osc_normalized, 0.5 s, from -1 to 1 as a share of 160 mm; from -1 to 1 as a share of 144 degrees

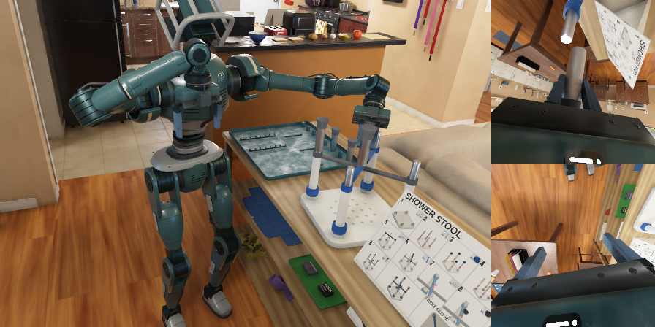R 377 -178 478, 0 0 -100, 0 100 0, 110. L 599 293 399, 39 -58 -72, 82 57 -1, 31. Base. Camera 1241 -669 909, -70 53 -48, 59 81 4

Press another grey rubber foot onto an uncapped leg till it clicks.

[0.000, 0.000, 0.000, 0.000, 0.000, 0.000, -1.00, -0.115, -0.060, -0.051, 0.000, 0.000, 0.000, 1.00, 0.000, 0.000, 0.000]
